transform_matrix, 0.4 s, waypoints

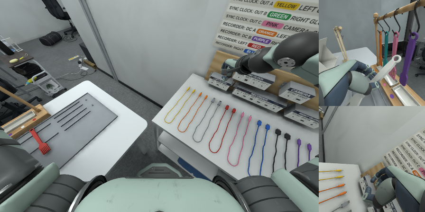R 532 -297 286, 17 -2 -99, 98 -8 17, 7, tips 15 25 90, 15 53 92, 6 36 62, -8 34 56. L 296 773 199, 38 58 -72, 81 -59 -4, 11, tips 12 -28 104, 19 -52 105, 5 -52 105, -9 -36 47. Base. Head 0 55. Camera 126 1 618, 57 0 -82, 0 -100 0
right matrix: 0.085 0.983 0.166 0.532 0.996 -0.082 -0.022 -0.297 -0.008 0.167 -0.986 0.286; gripper: 0.007; thumb: 0.015 0.025 0.090; index: 0.015 0.053 0.092; middle: 0.006 0.036 0.062; ring: -0.008 0.034 0.056
left matrix: 0.450 0.807 0.382 0.296 0.566 -0.589 0.578 0.773 0.691 -0.043 -0.721 0.199; gripper: 0.011; thumb: 0.012 -0.028 0.104; index: 0.019 -0.052 0.105; middle: 0.005 -0.052 0.105; ring: -0.009 -0.036 0.047
base: 0.000 0.000 0.000
head: 0.002 0.960

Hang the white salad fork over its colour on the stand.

right matrix: 0.084 0.983 0.166 0.532 0.996 -0.082 -0.021 -0.298 -0.007 0.167 -0.986 0.286; index: 0.015 0.054 0.091; middle: 0.006 0.037 0.061; ring: -0.008 0.034 0.055
left matrix: 0.298 0.803 0.515 0.334 0.387 -0.595 0.704 0.753 0.873 -0.011 -0.488 0.263; gripper: 0.000; thumb: 0.014 -0.043 0.099; index: 0.018 -0.043 0.102; middle: 0.004 -0.044 0.101
